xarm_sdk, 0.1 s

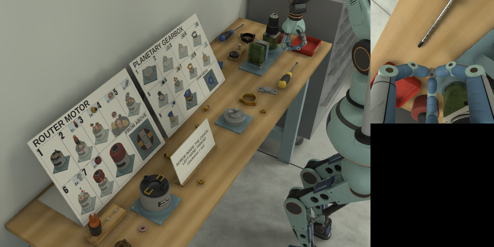R 342 -266 56, -1 0 -100, 98 20 -1, 14, tips 0 -15 132, 13 7 133, -14 7 132. Base. Camera -172 1388 1086, 40 -64 -66, -84 -54 0
arm.set_servo_cartesian([342.2, -266.2, 56.4, -179.6, -0.1, 101.8])
arm.set_gripper_position(85)
arm.move_thumb(0.0, -15.3, 132.4)
arm.move_index(12.8, 7.0, 133.0)
arm.move_middle(-13.6, 7.4, 132.5)
base.move(0.0, 0.0, 0.0)

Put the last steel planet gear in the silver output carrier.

arm.set_servo_cartesian([332.0, -220.4, 71.4, -179.4, -0.5, 109.3])
arm.set_gripper_position(0)
arm.move_thumb(0.0, -10.8, 129.5)
arm.move_index(5.7, 3.3, 128.0)
arm.move_middle(-5.7, 3.4, 127.5)
base.move(-0.1, 0.0, 0.0)
